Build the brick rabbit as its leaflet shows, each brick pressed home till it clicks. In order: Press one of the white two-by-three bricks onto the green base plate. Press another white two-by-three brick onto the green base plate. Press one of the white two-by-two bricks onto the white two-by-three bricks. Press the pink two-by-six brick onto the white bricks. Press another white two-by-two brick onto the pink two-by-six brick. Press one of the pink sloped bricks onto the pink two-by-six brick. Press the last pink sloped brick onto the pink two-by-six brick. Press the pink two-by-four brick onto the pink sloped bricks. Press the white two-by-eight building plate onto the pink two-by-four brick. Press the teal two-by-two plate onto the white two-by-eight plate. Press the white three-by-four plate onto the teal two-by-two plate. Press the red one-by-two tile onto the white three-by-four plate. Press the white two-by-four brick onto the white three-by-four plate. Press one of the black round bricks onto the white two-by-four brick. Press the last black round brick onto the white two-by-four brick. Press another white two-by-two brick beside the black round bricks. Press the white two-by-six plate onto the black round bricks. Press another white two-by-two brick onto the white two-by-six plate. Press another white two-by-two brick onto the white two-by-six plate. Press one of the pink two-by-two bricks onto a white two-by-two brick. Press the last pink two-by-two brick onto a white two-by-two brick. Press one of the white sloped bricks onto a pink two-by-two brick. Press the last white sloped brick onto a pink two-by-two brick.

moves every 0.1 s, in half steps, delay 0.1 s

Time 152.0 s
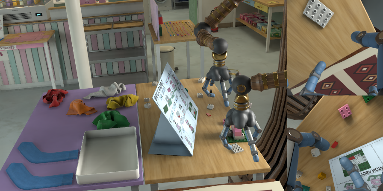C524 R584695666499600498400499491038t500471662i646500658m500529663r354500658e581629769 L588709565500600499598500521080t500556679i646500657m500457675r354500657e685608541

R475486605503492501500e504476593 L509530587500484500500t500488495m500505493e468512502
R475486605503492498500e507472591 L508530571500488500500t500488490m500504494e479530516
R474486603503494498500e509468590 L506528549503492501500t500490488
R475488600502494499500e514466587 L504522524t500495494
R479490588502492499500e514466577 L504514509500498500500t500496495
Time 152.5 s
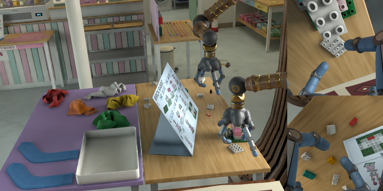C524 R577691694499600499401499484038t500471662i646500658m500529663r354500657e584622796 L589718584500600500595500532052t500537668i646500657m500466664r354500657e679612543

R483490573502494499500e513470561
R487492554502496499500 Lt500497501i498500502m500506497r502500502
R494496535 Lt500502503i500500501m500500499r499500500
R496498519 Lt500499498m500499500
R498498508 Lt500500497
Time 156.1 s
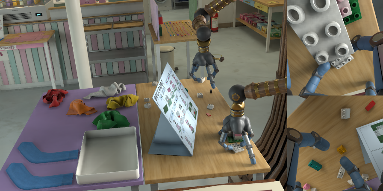C524 R573689710500600499402500480038t500471662i646500658m500529663r354500657e588615813 L590726584500600500594500533041t500532662i636500666m500471662r365500666e678617546

L476462504500502500500i500500499m500505498
L458450506500506500500t500496498i499500501m500506497r505500503
L461444509500510500500t500495497i497500502m500507496r507500504
L475440516500514500500i499500501m500508496r508500505
L502432532500520500500t500494497i499500501m500508495r508500504
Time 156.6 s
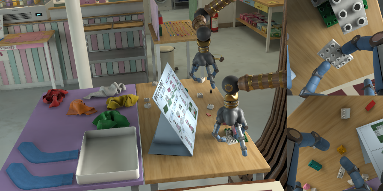C524 R573689710500600500402500480038t500471662i646500658m500529663r354500657e588615813 L582714585500600500596500527041t500531662i632500669m500471663r374500672e672613543

L526428547500522500500i499500500r507500503e493464478
L540438562500524500500t500493497m500510495r506500503
L548452574500524500500
L551468579502522499500i503500498
L551480574502520499500
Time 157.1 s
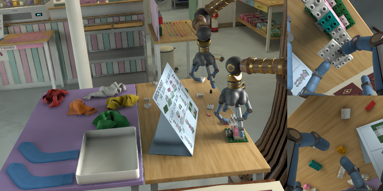C524 R573689710500600499402500480038t500471662i646500658m500529663r354500657e588615813 L590698601499600500600501506041t500531663i625500674m500471663r383500676e671606538

L544496560500516500500
L536510544500512500500
L522516526
L509516511
L502510503
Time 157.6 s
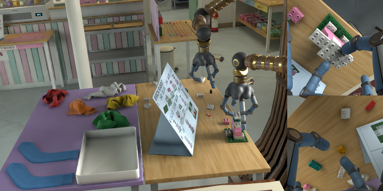C524 R573689710500600499402500480038t500471662i646500658m500529663r354500657e588615813 L599699613499600500600501495041t500531663i626500673m500471663r383500677e670608539

hold
hold
hold
L502502503
L502504503
L499506503
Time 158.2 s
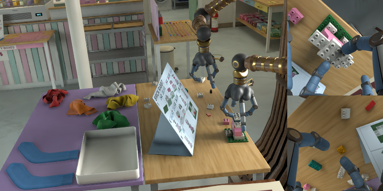C524 R573689710500600499402500480038t500471662i646500658m500529663r354500657e588615813 L599701613500600500600500495041t500531663i626500673m500471663r383500677e670609540

L498506501
L503504501
L506502501
hold
L503500505
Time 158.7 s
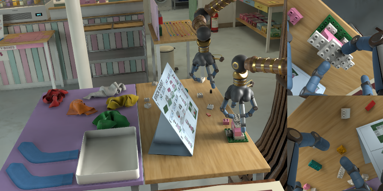C524 R573689710500600499402500480038t500471662i646500658m500529663r354500657e588615813 L599702613500600500600500495041t500531663i626500673m500471663r383500677e670609540

L502500503
L501500502
L500504500
L500510500
L501512502
